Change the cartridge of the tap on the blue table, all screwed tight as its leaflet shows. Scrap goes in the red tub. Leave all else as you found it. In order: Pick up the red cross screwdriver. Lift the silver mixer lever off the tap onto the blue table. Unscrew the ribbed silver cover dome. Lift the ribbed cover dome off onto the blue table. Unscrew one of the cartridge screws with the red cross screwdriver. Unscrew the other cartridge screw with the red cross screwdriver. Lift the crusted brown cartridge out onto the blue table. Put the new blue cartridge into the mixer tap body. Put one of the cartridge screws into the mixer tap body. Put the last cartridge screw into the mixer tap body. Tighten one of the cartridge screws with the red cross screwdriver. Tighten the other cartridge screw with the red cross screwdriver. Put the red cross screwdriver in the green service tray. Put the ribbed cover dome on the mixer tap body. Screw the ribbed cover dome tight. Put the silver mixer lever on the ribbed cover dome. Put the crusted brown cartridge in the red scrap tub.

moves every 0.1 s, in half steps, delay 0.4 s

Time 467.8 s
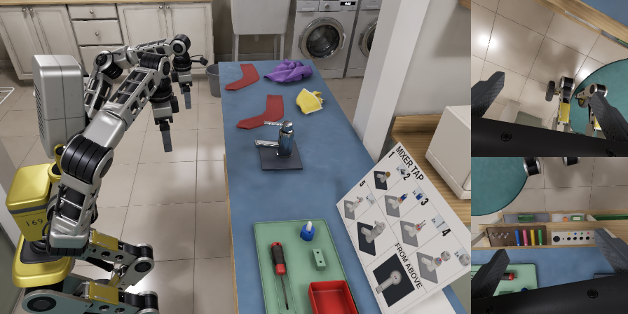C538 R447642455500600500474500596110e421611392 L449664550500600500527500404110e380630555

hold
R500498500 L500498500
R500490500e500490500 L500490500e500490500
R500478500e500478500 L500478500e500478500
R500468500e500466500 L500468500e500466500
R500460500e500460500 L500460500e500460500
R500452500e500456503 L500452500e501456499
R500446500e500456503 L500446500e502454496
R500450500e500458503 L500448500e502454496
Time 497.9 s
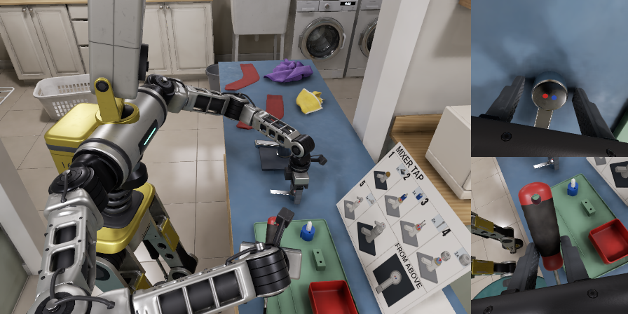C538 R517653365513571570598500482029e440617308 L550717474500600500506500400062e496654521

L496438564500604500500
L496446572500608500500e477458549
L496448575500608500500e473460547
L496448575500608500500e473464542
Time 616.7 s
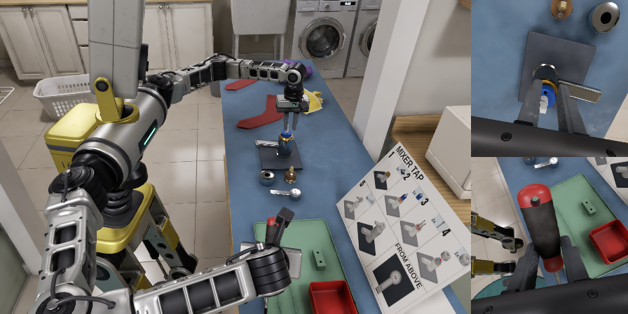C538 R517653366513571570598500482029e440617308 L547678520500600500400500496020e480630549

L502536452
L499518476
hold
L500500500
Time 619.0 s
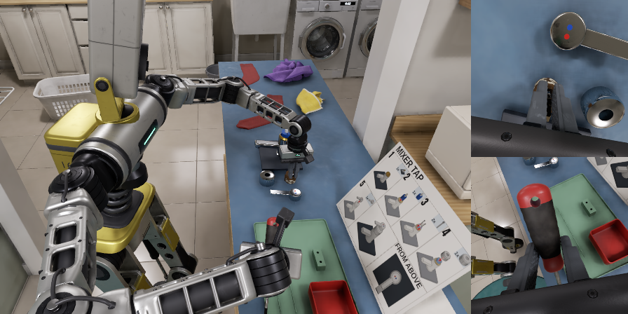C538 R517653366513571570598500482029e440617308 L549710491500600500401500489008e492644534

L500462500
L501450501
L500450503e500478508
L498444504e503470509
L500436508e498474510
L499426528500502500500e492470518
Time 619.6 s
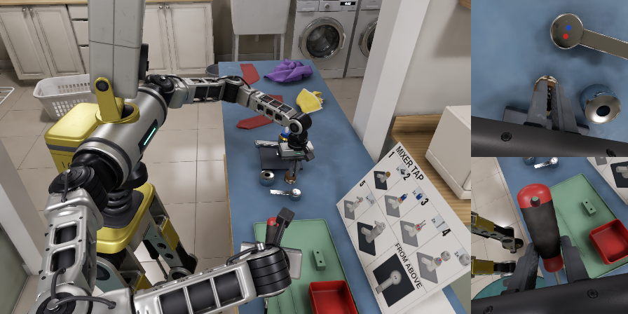C538 R517653366513571570598500482029e440617308 L549706491500600500401500489007e492643534

L497420549500504500500
L493426569500506500500
L494434579
L494440585500504500500
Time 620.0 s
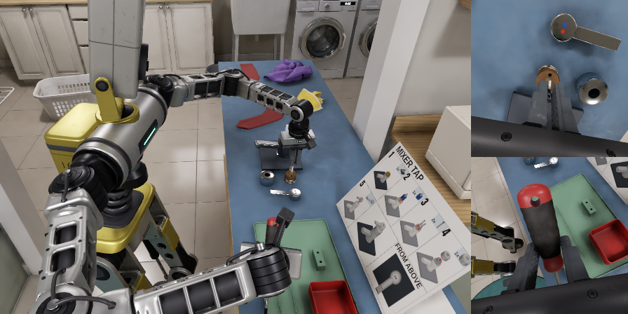C538 R517653366513571570598500482029e440617308 L549694492500600500401500489007e492638536

L496444586501504501500
L494454590501506501500
L494472588
L496506564500502500500
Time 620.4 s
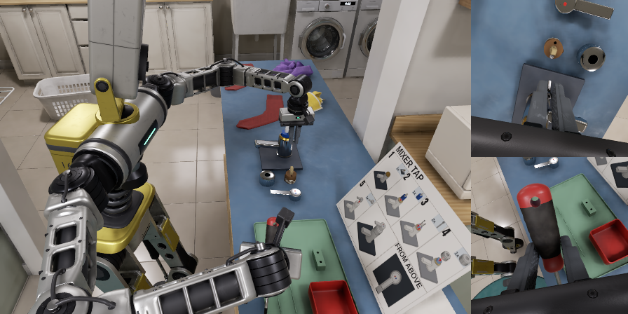C538 R517653366513571570598500482029e440617308 L548678505501600500400501492007e487631543

L499534534500502500500
L500540511
L498526504
L499512501
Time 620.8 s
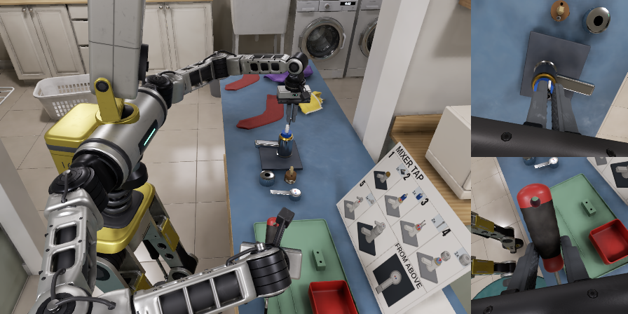C538 R517653366513571570598500482029e440617308 L547669522500600500400500495007e481628548

hold
hold
hold
L504510499
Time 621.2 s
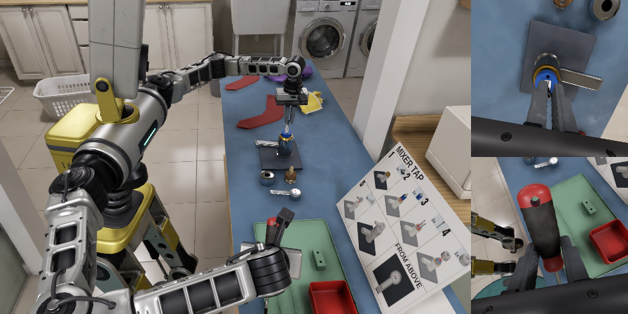C538 R517653366513571570598500482029e440617308 L547675528500600500400500496007e478629550

L506518500
L503520500
L500514500
L500510500
L500510500
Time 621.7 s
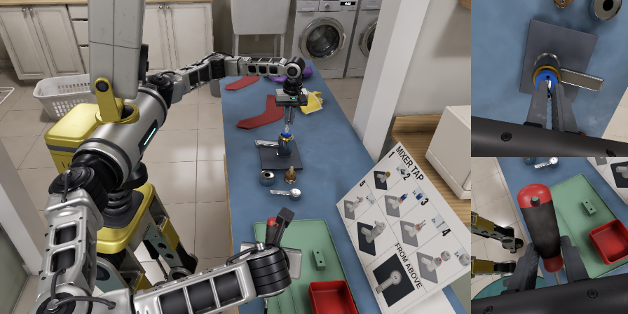C538 R517653366513571570598500482029e440617308 L547676528500600500400500496007e478629550

hold
L500502500
hold
hold
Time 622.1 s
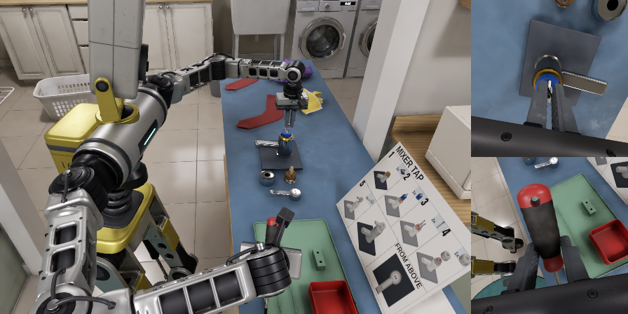C538 R517653366513571570598500482029e440617308 L547680528500600500400500496007e479630550

L500516500
L497532500
L497540500
L499536501
L500524500
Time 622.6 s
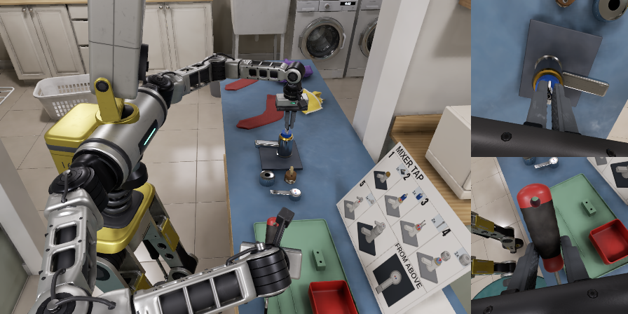C538 R517653366513571570598500482029e440617308 L547680528500600500400500496007e479630550

hold
hold
hold
L501500499500500497511
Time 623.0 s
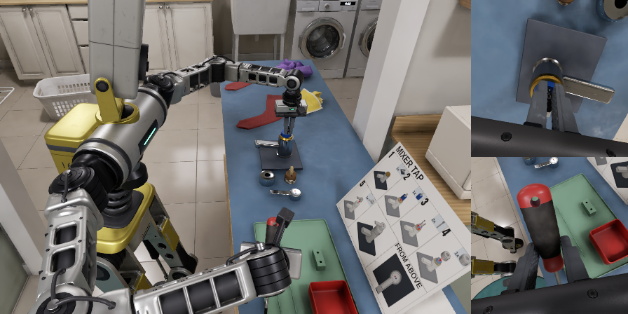C538 R517653366513571570598500482029e440617308 L547688528500600500400500496007e478632550

hold
L501500499500500500500
hold
hold
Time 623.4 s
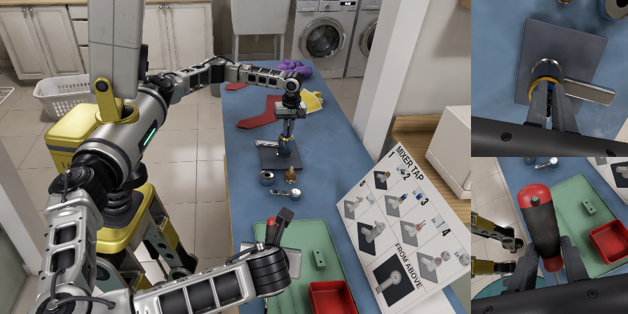C538 R517653366513571570598500482029e440617308 L547689528500600500400500496008e478633550

hold
hold
hold
hold
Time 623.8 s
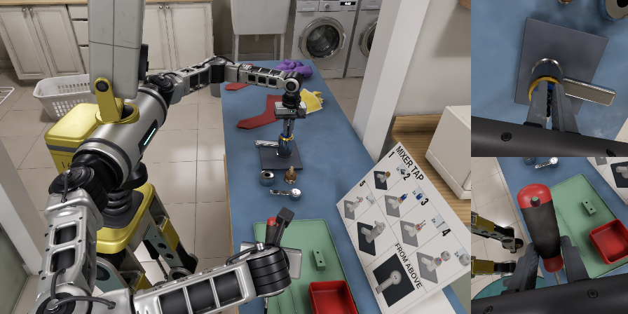C538 R517653366513571570598500482029e440617308 L547689528500600500400500496008e478633550

hold
L501474499
L500448492e503482500
L503444462500498500500e514482492
L502462432500496500500
L505500411500494500500
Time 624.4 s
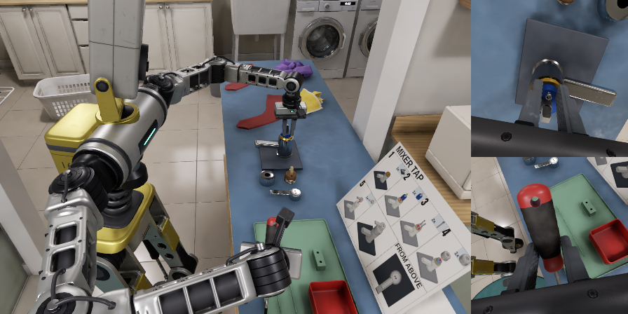C538 R517653366513571570598500482029e440617308 L547689528500600500400500496019e478633550

L505536408500494500500
L503558412500494500500
L501560419500494500500
L502550435
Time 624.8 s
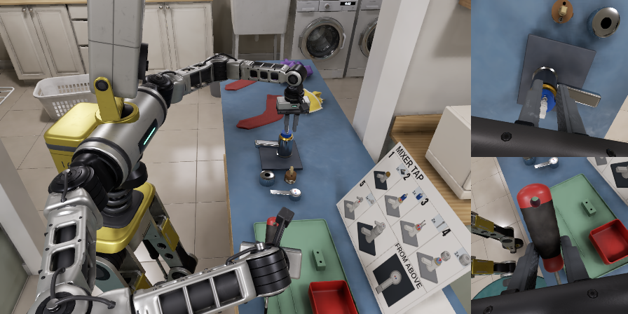C538 R517653366513571570598500482029e440617308 L547679521500600500400500495019e481630548

L503536453500498500500
L501518477
hold
L500500500
